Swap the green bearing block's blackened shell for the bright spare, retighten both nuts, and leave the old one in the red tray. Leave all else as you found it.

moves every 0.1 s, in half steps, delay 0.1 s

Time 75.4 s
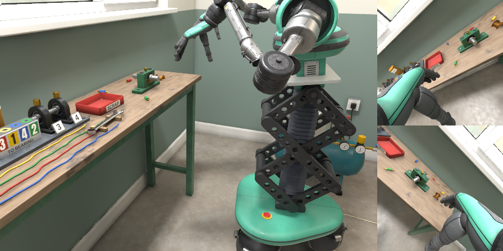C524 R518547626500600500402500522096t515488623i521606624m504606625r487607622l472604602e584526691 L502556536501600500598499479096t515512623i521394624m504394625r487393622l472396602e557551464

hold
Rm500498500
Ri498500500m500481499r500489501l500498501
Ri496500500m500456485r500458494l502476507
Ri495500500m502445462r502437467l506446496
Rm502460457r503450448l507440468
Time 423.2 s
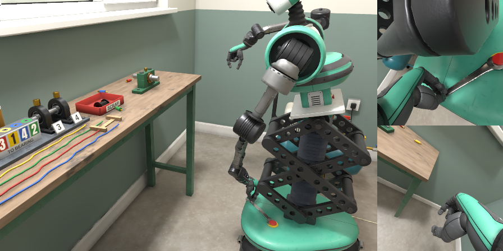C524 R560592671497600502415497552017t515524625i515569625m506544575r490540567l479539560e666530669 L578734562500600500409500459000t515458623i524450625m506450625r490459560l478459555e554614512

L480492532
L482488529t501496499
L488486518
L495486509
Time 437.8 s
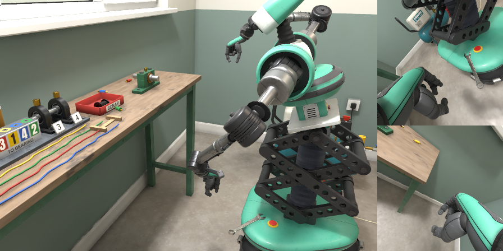C524 R559584672505600499415505552017t515524625i515569625m506544575r490540567l479539560e662527661 L525696520500600499437500422044t517484623i519415629m505433618r490460566l478461559e539588454

Lt499511498i503492498m501483500
hold
Lt500503499
R500502500 L500500500
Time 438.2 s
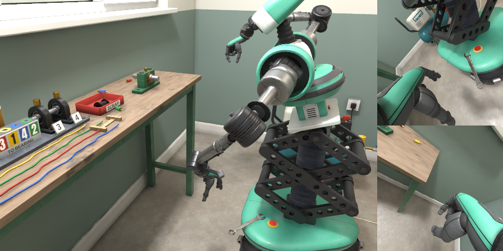C524 R559584672505600499415505552017t515524625i515569625m506544575r490540567l479539560e662527661 L525696520500600499437500422096t515511623i523397625m506395626r490460566l478461559e539588454

R497514501499500497500e495524509 L503514499e504518497
R497534501e494552510 L504532497499500497500e506542494
R496550503e495570504 L505548498e505558491
R497552501e499570497 L500550500e502558492
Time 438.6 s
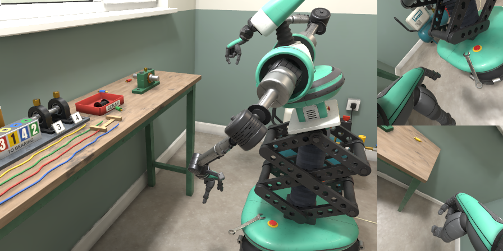C524 R559588672506600498415506552017t515524625i515569625m506544575r490540567l479539560e661532662 L526699520501600499437500422096t515512623i524396625m506394626r490460566l478461559e539592454

R501546498e501568494 L500546500e502554492
R503532499e503566490 L496534500e500544491
R504514497e505556491 L495516502501502503500e501530489
R504498497501500503500e506532497 L495500502e504512493
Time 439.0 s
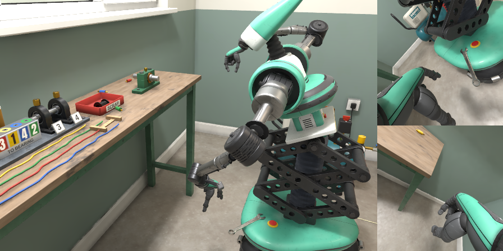C524 R558598672506600498415506553017t515524625i515569625m506544575r490540567l479539560e662547661 L526709520501600499437500422096t515512623i524396625m506393626r490460566l478461559e540604452

Re504508500 L497496501501500503500
hold
hold
hold
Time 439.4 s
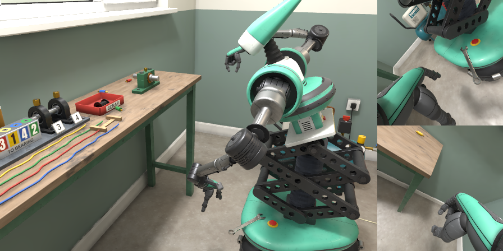C524 R559598671504600499415504553017t515524625i515569625m506544575r490540567l479539560e663551660 L525709520500600500437500423096t515512623i524396625m506393626r490460566l478461559e540605451

hold
L500498500
L500498504503498499500
L499500518505494498500
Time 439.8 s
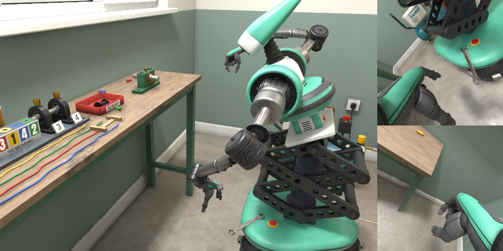C524 R559598671505600499415505553017t515524625i515569625m506544575r490540567l479539560e663551660 L525709520500600500437500423096t515512623i524396625m506393626r490460566l478461559e540605451

L499500531511490497500
L496498544515484497500
L493496553520480497500
L487494564523476497500e497518510
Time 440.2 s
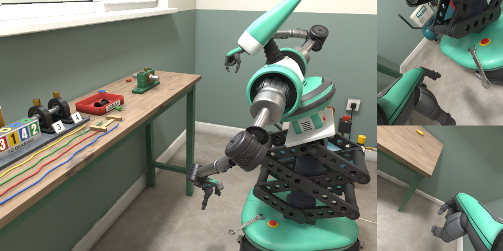C524 R559598672505600499415505553017t515524625i515569625m506544575r490540567l479539560e663551660 L525709526501600507443506418096t515512623i524396625m506393626r490460566l478461559e540608452

L481492572525470496500e496522511
L474492575527464497500e499526513
L469494576526458494500e503530515
L460494576524452493500e502532517
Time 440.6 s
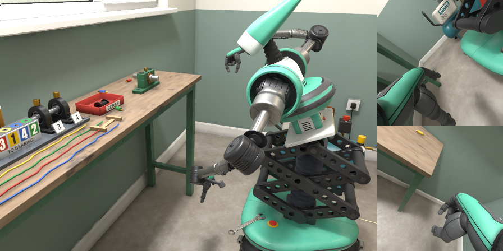C524 R559598672505600499415505553017t515524625i515569625m506544575r490540567l479539560e663551660 L521708542501597525462523411096t515512623i524396625m506393626r490460566l478461559e540612455

L454498570521448491500e503536520
L451506562516444488500e503538523
L450514552511440485500e506540526
L454526541505438480500e508542527
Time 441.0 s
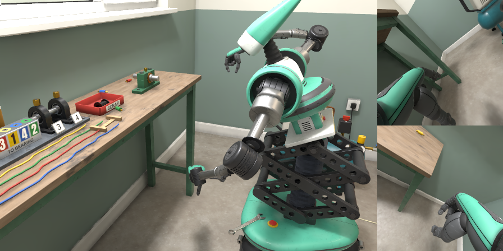C524 R559598672505600499415505553017t515524625i515569625m506544575r490540567l479539560e663551660 L511708558495592538498538407096t515512623i524396625m506393626r490460566l478461559e540620459

L463540530498440476500e508542530
L477554521490442469500
L490566510482444462500e509542537
L499576497473446458500e508542539
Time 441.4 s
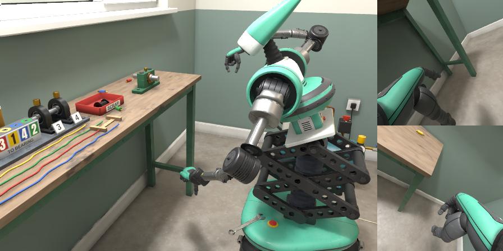C524 R559598672505600499415505553017t515524625i515569625m506544575r490540567l479539560e663551660 L503716565496594534544532416096t515512623i524396625m506393626r490460566l478461559e541628466

L502580480463450456500e502536542
L491572463452456459500e492528543
L483552452447466464500e482518545
L481530453446480470500e475512545
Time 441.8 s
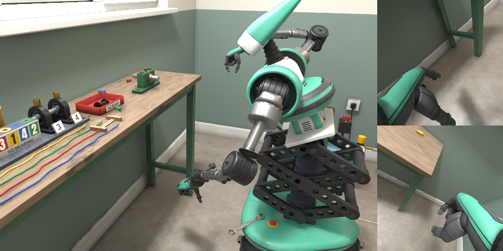C524 R559598672505600499415505553017t515524625i515569625m506544575r490540567l479539560e663551660 L503732560517598511576494436096t515512623i524396625m506393626r490460566l478461559e541636474

L483508465446496477500e470510550
L488488484448510482500e469510556
L494472499450522483500e468506562
L509464505452532480500e467504567
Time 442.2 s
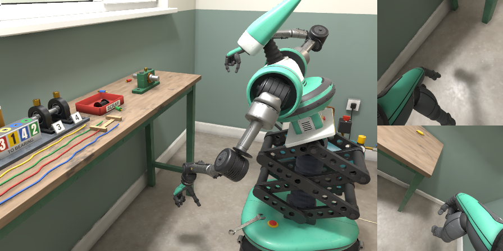C524 R559598671505600499415505553017t515524625i515569625m506544575r490540567l479539560e663551660 L500735551534591475575458450096t515512623i524396625m506393626r490460566l478461559e535638485

L536470502454534472500e472502567
L579488489452530459500e479504566
L617506471453522449500e487506559
L629514458456514448500e497508546
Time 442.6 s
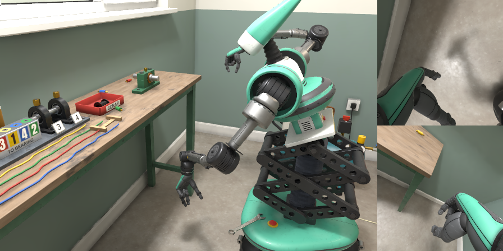C524 R559598672505600499415505553017t515524625i515569625m506544575r490540567l479539560e663551660 L512729549544563435548423458096t515512623i524396625m506393626r490460566l478461559e529639501

L616508453462506453500e502506538
L596502455467504461500e504506530
L574496461471502470500e502504524
L557494468474502476500e502504522
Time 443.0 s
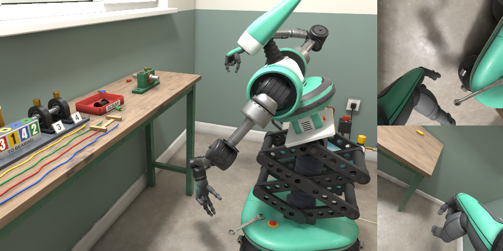C524 R559598672504600499415505553017t515524625i515569625m506544575r490540567l479539560e663551660 L534729540554531422520405477096t515512623i524396625m506393626r490460566l478461559e529640506

L540492474480500482500e500502516
L527494481486500488500e501502510
L514496487492500493500e502502505
hold
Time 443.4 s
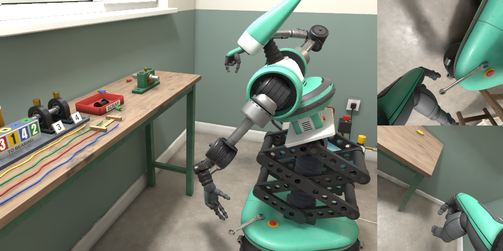C524 R559598672505600499415505553017t515524625i515569625m506544575r490540567l479539560e663551660 L543727534556511418506401491096t515512623i524396625m506393626r490460566l478461559e529641510

hold
L502500501500500500500
hold
L500500500t500493502i500502501m500502500
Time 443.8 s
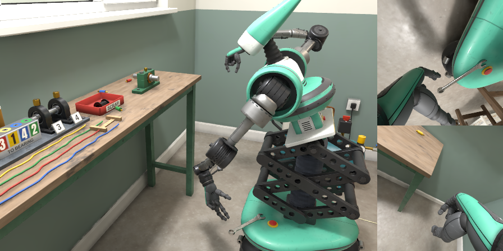C524 R559598672505600499415505553017t515524625i515569625m506544575r490540567l479539560e663551660 L544726534556509418505400493096t515512623i524396625m506393626r490460566l478461559e530641510

L501504498t500488502i500507501m500508500
L502508497t500485501i500511500m500512500
L504516493t500489500i500510500m500511500
L508524491t500491499i500509499m500511499
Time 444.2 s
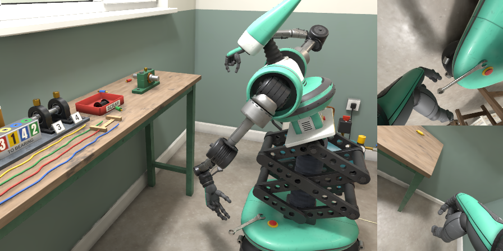C524 R559598672505600499415505553017t515524625i515569625m506544575r490540567l479539560e663551660 L544728533556509418505400493079t515499625i524406626m506403626r490460566l478461559e530641510

L509528489t500489500i500511500m500511500
L509528489t500486500i500511500m500512500
L509528489i500512500m500512500
L509526489t500497500i500505500m500507500
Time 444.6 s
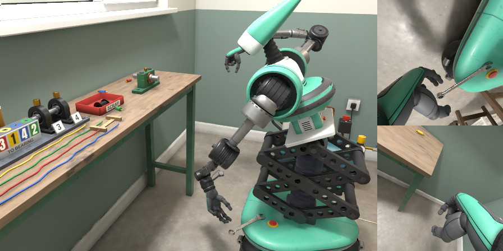C524 R559598672505600499415505553017t515524625i515569625m506544575r490540567l479539560e663551660 L546734530556509418505400493047t515483625i524421626m506420625r490460566l478461559e533643513

L508522486500498500500t500498500i500505500m500505500
L510518487m500501500
L510516487t500488498i500507499m500506499r500500498l501500499
L509512489t500499500i500501500m500501500r500500499l501500500
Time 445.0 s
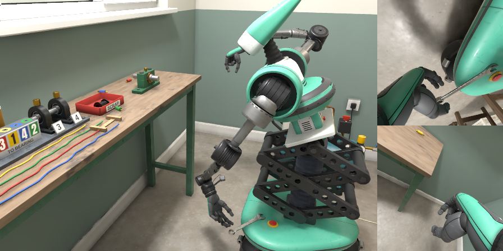C524 R559598672505600499415505553017t515524625i515569625m506544575r490540567l479539560e663551660 L548738528557508418505400493041t515481625i524426626m506424625r490460566l478461559e535644514

L505508491i500499500m500501500
L504504493r500500501l500500501
L502502497
hold
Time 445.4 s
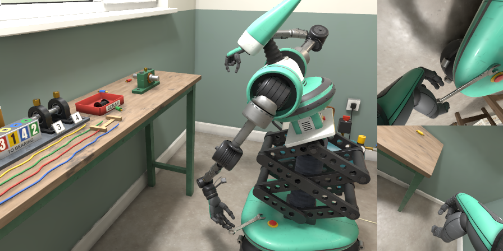C524 R559598672505600499415505553017t515524625i515569625m506544575r490540567l479539560e663551660 L549740526557508418505400493039t515480625i524426625m506426625r490460566l479461559e536645513

hold
L500494500
L500488500
L498478499
L500468500
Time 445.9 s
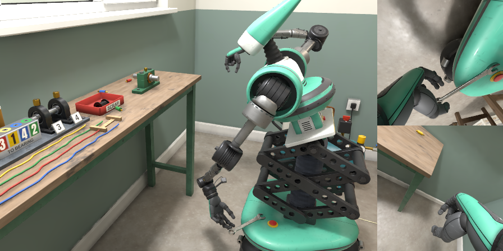C524 R559598672505600499415505553017t515524625i515569625m506544575r490540567l479539560e663551660 L549739526557509418505400493039t515481625i524426625m506426625r490460566l479461560e536645512

L500464500
L500466500
L500474500
L500484500
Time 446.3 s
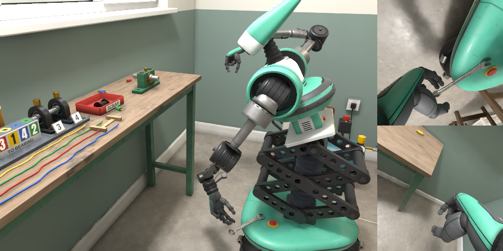C524 R559598672505600499415505553017t515524625i515569625m506544575r490540567l479539560e663551660 L549732526557509418505400493039t515481625i524426625m506426625r490460566l479461560e533643506

L500492500
L500496500
hold
hold
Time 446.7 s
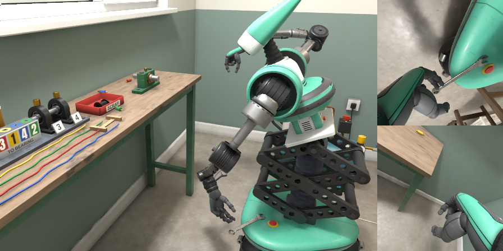C524 R559598672505600499415505553017t515524625i515569625m506544575r490540567l479539560e663551660 L549730526557509418505400493039t515481625i524426625m506426625r490460566l479461560e532642504

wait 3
L503506499t500494500i500505500m500505500e496498507
L503516499
L504528497t500494500i500505500m500505500
L506536497t500499500i500501500m500501500
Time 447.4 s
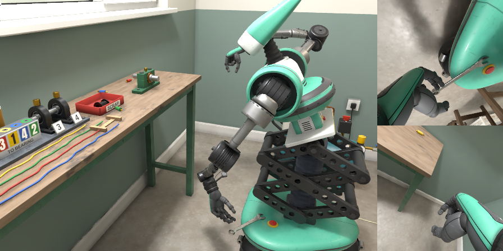C524 R559598672505600499415505553017t515524625i515569625m506544575r490540567l479539560e663551660 L549731526557508418505400493032t515477625i524430625m506429625r490460566l479461560e532642506

L509538496t500492498i500504499m500504499r500500499l500500499
L510534494t500498500i500502500m500502500r500500499l501500500
L510522490t500494498i500503499m500503499
L511510485t501488497i499506499m500506499r500500497l500500498
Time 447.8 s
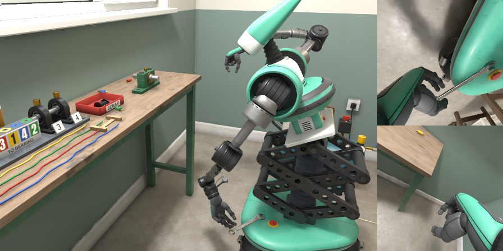C524 R559598672505600499415505553017t515524625i515569625m506544575r490540567l479539560e663551660 L551739525557508418505400493022t515471624i524434625m506433625r490460566l479461559e536645511

L510504483t500502501i500500501m500500501r500500501l500500501
L512502484t499506502i500498501r500500501l500500501
L511502485m500497501
L509502484
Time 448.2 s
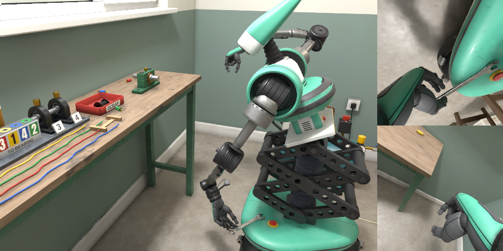C524 R559598672505600499415505553017t515524625i515569625m506544575r490540567l479539560e663551660 L553740522557509418505400493019t515469624i523435625m506435625r490460566l479461560e537645509

L507500488
L507500492
hold
hold
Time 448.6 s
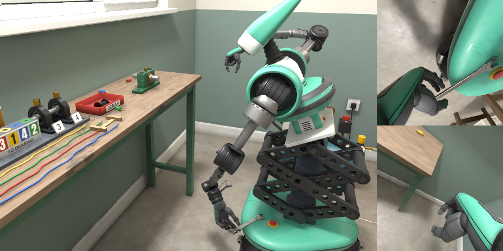C524 R559598672505600499415505553017t515524625i515569625m506544575r490540567l479539560e663551660 L555741520557509418505400493023t515472625i523434625m506434625r490460566l479461560e537645506

hold
Lt500494500i500505500m500505500
hold
Lt500494500i500505500m500505500
Lt500495500i500505500m500505500
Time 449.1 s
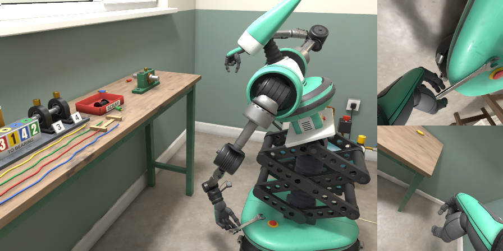C524 R559598672505600499415505553017t515524625i515569625m506544575r490540567l479539560e663551660 L555741519557509418505400493016t515468625i523437626m506437626r490460566l479461560e537645506

Lt500495500i500505500m500505500
Lt500495500i500506500m500506500
Lt500495500i500506500m500506500
Lt500494500i500503500m500501500
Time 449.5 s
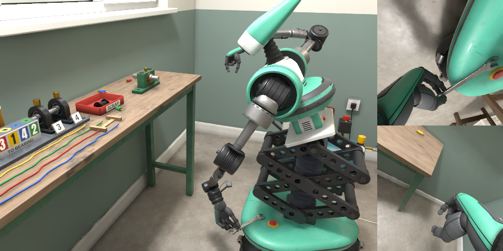C524 R559598672505600499415505553017t515524625i515569625m506544575r490540567l479539560e663551660 L555741520557509418505400493004t515462625i524443626m506443626r490460566l479461560e537645506

Lt501488495i499506497m500505496r500500499l500500499
Lt503477489i497511494m499511493r500500497l500500497
Lt504469483i496517492m498517491l501500497
Lt504470485m498515492r500500497
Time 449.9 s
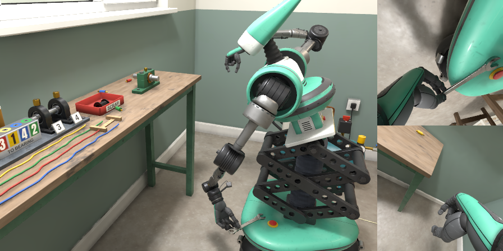C524 R559598672505600499415505553017t515524625i515569625m506544575r490540567l479539560e663551660 L555741520557509418505400493000t515460624i524444625m507444625r490460565l479461558e537645506

Lt504471485m497515492r500500497l501499497
hold
Lr500500497l500500498
Lr500500497l500500498
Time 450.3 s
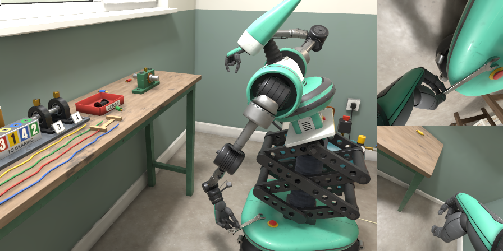C524 R559598672505600499415505553017t515524625i515569625m506544575r490540567l479539560e663551660 L555741520557509418505400493000t515459624i523445625m506445625r490460561l479460555e537645506

hold
hold
L500496500r500499498l500499498
L500492500
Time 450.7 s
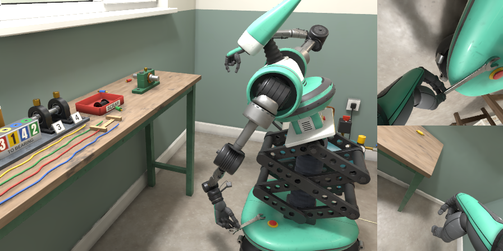C524 R559598672505600499415505553017t515524625i515569625m506544575r490540567l479539560e663551660 L555741520557509418505400493000t515459624i524445625m507445625r490460558l479460553e537645506

L500490500
L500488500r499498499l500499499
L500488500
L500488500
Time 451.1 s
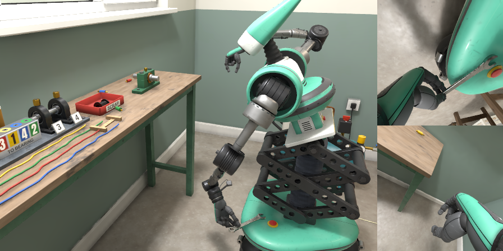C524 R559598672505600499415505553017t515524625i515569625m506544575r490540567l479539560e663551660 L555738520557509418505400493000t516459624i524444626m507445625r490458556l478458551e536644504

L500490500
L498492499
hold
L500498500
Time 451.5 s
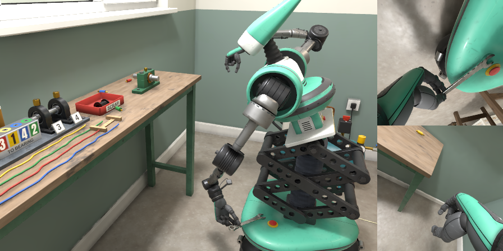C524 R559598672505600499415505553017t515524625i515569625m506544575r490540567l479539560e663551660 L555737519557509418505400493000t516459624i524444626m507445625r490458556l478458551e535644503

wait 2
L498498499499500502500
L493494496498500503500
L487490490493502508500t502472485r500499500
L483488486491502511500
L478484486488500516500
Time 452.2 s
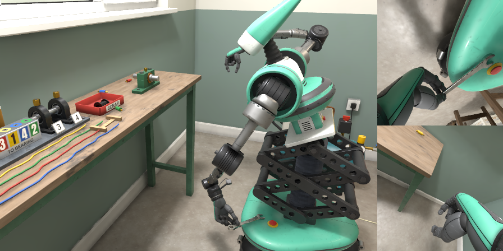C524 R559598672505600499415505553017t515524625i515569625m506544575r490540567l479539560e663551660 L553736519556508418508400495000t516459624i524444626m507445625r490457556l478458551e535643502

L477480485488500518500
L478476486488500518500
L481472485488500518500
L482470488488500518500
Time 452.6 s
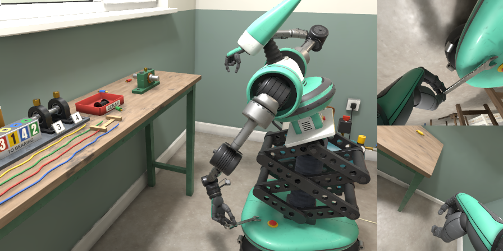C524 R559598672505600499415505553017t515524625i515569625m506544575r490540567l479539560e663551660 L549732515555509417520402503000t516459624i524445625m507445625r490457556l478458551e532641499

L485468489486500517500e483486490
L489466491485500519500
L492466493485500519500
L495464497487500520500
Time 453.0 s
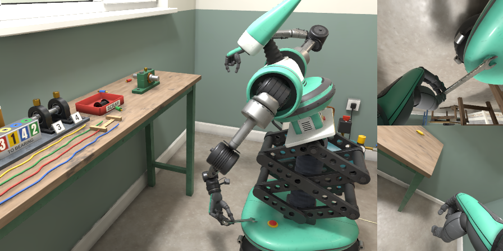C524 R559598672505600499415505553017t515524625i515569625m506544575r490540567l479539560e663551660 L545725513554508416534407513000t516459623i524445626m507445625r490457556l478458551e529638496

L498464499484500521500
L502462501483500522500
L503464502484500521500e490492506
L507464504484500521500e482488513
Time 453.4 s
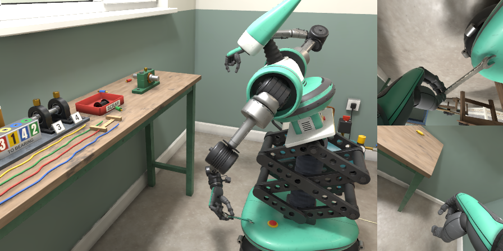C524 R559598672505600499415505553017t515524625i515569625m506544575r490540567l479539560e663551660 L545718513553508416548415523000t516459623i524444626m507445625r490457556l478458551e528637494

L511466509484500521500e481490522
L515468511484500521500e480490528
L516470512485500519500e473484540
L520470513485500519500t501472486m498513493e466478552
